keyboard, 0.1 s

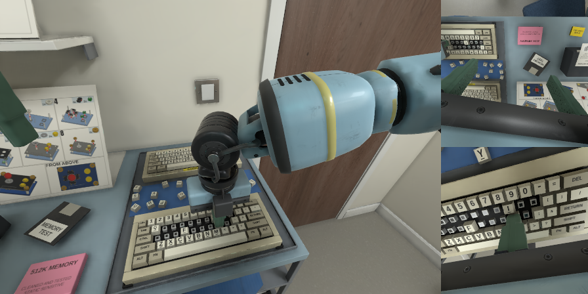R -4 351 226, 0 100 0, 97 0 23, 0. L -262 88 153, 0 100 0, -100 0 0, 110. Camera 402, 0 57 82, 100 0 0

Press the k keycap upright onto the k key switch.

R> f1
